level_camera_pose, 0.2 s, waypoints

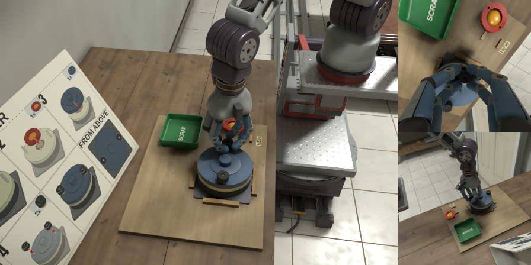R 63 628 662, 1 100 0, 94 -1 34, 9, tips 19 -13 147, 18 12 146, -18 11 146, -18 -13 147. Base. Camera 720, 0 67 74, 100 0 0
R516657415501600500594499534009t500500500i500500500m500500500r500500500 B500500500

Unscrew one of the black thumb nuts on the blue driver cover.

R516657415501600500599499483013t500499501i500502501m500505501r500498501
